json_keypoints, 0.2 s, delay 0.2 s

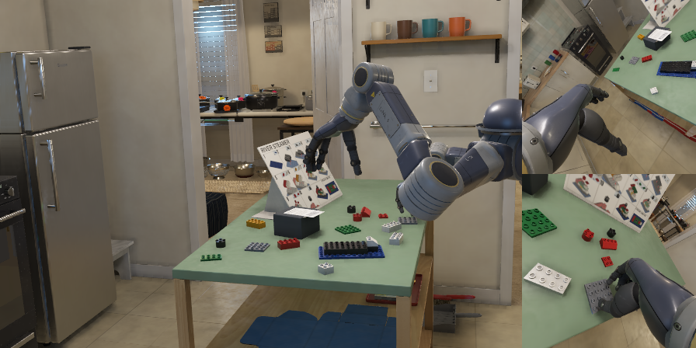R 628 -309 842, 0 1 -100, 98 -21 0, 19, tips 15 23 125, 15 71 125, 6 43 74, -10 40 66, -21 39 60. L 413 377 1136, 0 0 -100, -100 0 0, 96, tips 15 12 123, 21 -106 124, 4 -106 125, -13 -107 122, -28 -104 102. Base. Camera -447 1527 1426, 68 -71 -20, -73 -69 -5
{"right": {"points": [628.1, -310.3, 961.6, 609.0, -305.1, 841.6, 647.3, -313.6, 841.5], "thumb": [15.3, 23.0, 124.5], "index": [15.3, 71.1, 125.4], "middle": [6.2, 43.4, 74.2], "ring": [-9.8, 40.2, 66.0], "little": [-21.4, 39.2, 59.7]}, "left": {"points": [413.3, 377.2, 1256.0, 355.0, 377.0, 1136.1, 471.0, 377.0, 1135.8], "thumb": [15.1, 12.0, 123.1], "index": [21.1, -105.7, 124.2], "middle": [4.0, -106.2, 125.3], "ring": [-12.5, -106.9, 121.5], "little": [-28.1, -104.4, 102.2]}, "base": [0.0, 0.0, 0.000]}

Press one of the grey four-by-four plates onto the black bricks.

{"right": {"points": [628.5, -313.4, 957.8, 609.7, -308.4, 837.8, 648.6, -316.6, 837.9], "thumb": [15.4, 22.5, 124.6], "index": [15.0, 71.7, 125.3], "middle": [6.1, 43.5, 73.9], "little": [-21.2, 39.2, 59.8]}, "left": {"points": [413.2, 377.6, 1256.1, 354.9, 377.3, 1136.3, 470.9, 377.3, 1135.9]}}
